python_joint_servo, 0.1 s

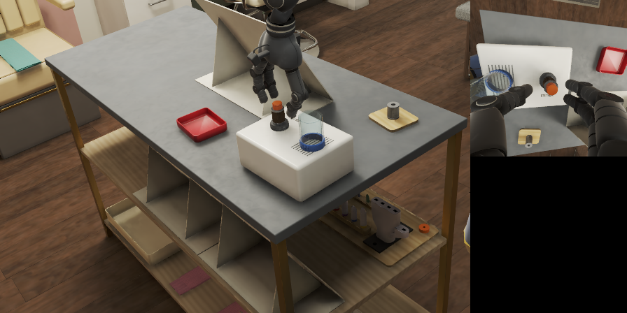R joints 146 -3 -130 114 -35 28 -147, 630 136 171, 16 -2 -99, 98 -15 16, 59, tips 0 -42 177, 15 41 178, -15 40 178. Torso joints 589. Base. Camera -237 979 844, 65 -52 -55, -69 -72 -14
arm.servo_j([2.550, -0.056, -2.277, 1.995, -0.610, 0.495, -2.572])
arm.gripper.move(0.059)
arm.move_thumb(0.000, -0.042, 0.177)
arm.move_index(0.015, 0.041, 0.178)
arm.move_middle(-0.015, 0.040, 0.178)
torso.move(0.589)
base.move(0.000, 0.000, 0.000)

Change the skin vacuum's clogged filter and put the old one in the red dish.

arm.servo_j([2.549, -0.057, -2.278, 1.993, -0.609, 0.495, -2.573])
arm.gripper.move(0.056)
arm.move_thumb(0.000, -0.038, 0.177)
arm.move_index(0.015, 0.036, 0.178)
arm.move_middle(-0.015, 0.036, 0.178)
